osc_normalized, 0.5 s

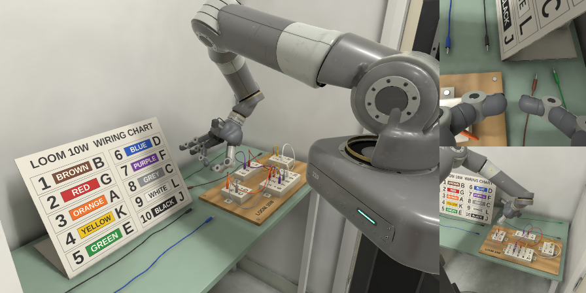R 228 -537 94, 56 17 -81, 45 -88 13, 13, tips 0 -19 158, 30 124 158, 0 17 160, -30 125 157. Base. Camera 464 377 562, -27 -88 -38, -96 29 1

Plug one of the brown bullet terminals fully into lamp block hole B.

[0.107, -0.164, -0.164, 0.059, -0.159, -0.543, 0.83, 0.000, 0.000, 0.000, 0.000, 0.000, 0.000, 0.000, 0.000, 0.000, 0.000, 0.000, 0.000, 0.000, 0.000, 0.000]
